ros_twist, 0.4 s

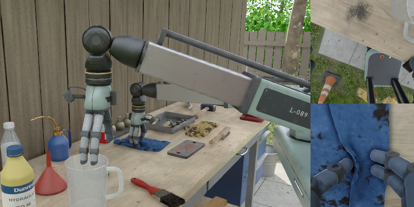R 706 -370 19, 0 0 -100, 30 95 0, 23, tips 0 -21 145, 12 19 146, -12 19 146. L 645 316 260, 0 0 -100, 0 -100 0, 126, tips 0 75 145, 12 -74 147, -12 -74 147. Camera 395 1030 540, 16 -96 -23, -99 -17 2

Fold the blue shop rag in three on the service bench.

right_twist: {linear: {x: -0.006, y: -0.023, z: 0.000}, angular: {x: -0.13, y: 0.05, z: 0.00}}
right_gripper: {position: 0.025}
right_thumb: {thumb_x: 0.000, thumb_y: 0.000, thumb_z: 0.000}
right_index: {index_x: 0.000, index_y: 0.000, index_z: 0.000}
right_middle: {middle_x: 0.000, middle_y: 0.000, middle_z: 0.000}
left_twist: {linear: {x: 0.000, y: 0.000, z: 0.000}, angular: {x: 0.00, y: 0.00, z: 0.00}}
left_gripper: {position: 0.126}
left_thumb: {thumb_x: 0.000, thumb_y: 0.000, thumb_z: 0.000}
left_index: {index_x: 0.000, index_y: 0.000, index_z: 0.000}
left_middle: {middle_x: 0.000, middle_y: 0.000, middle_z: 0.000}
